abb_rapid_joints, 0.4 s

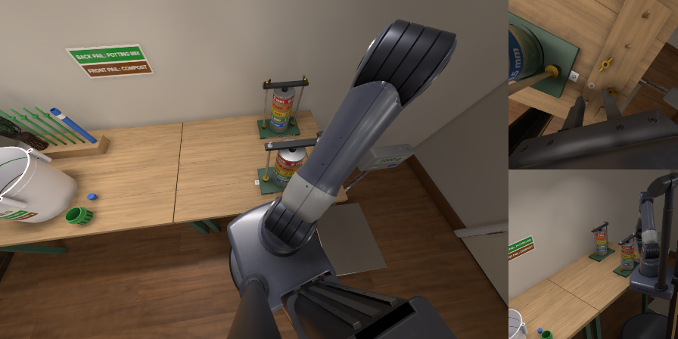R joints 60 39 108 0 33 -88, 242 -316 885, 0 0 -100, 47 -88 0, 34. Torso joints 547. Base. Head -23 61. Camera 1 127 1555, 45 -19 -87, -38 -92 0
MoveAbsJ [60.1,38.6,107.9,0.3,33.5,-88.1], vmax, fine, tool0;
g_MoveTo 34.1;
Set_torso [547.3];
Set_base [0.0,0.0,0.0];
Set_head [-22.6,60.7];

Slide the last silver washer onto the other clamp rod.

MoveAbsJ [60.0,43.8,107.8,0.3,28.2,-88.1], vmax, fine, tool0;
